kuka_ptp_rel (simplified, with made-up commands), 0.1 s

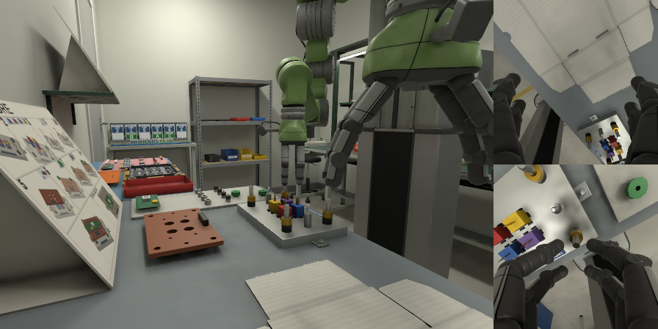R joints -43 -31 46 97 122 145 -75, 291 2 83, 0 0 -100, -50 -87 0, 26, tips 19 -21 147, 18 21 147, -18 18 146, -18 -18 146. L joints 32 -25 79 60 116 153 -130, 404 398 174, 0 0 -100, 83 -56 0, 126, tips 18 74 147, 18 -74 147, -18 -74 147, -18 74 147. Torso joints 766. Base. Camera 661 585 228, -38 -91 -16, -92 39 -1

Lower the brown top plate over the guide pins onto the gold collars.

; hold
